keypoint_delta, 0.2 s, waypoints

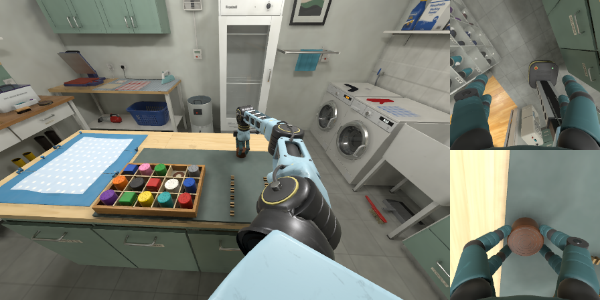R 96 527 672, 0 100 0, 13 0 -99, 41, tips 19 -28 131, 19 29 131, -19 31 131, -19 -29 130. L -432 245 -150, 0 100 0, 54 0 84, 112, tips 19 66 131, 19 -66 131, -19 -66 131, -19 66 131. Base. Head -57 38. Camera 584, 0 62 78, 100 0 0

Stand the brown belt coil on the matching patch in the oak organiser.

R500472500501500486497500515t500508498i500487497m500486496r500513498 L500500500 B500500500 E500500
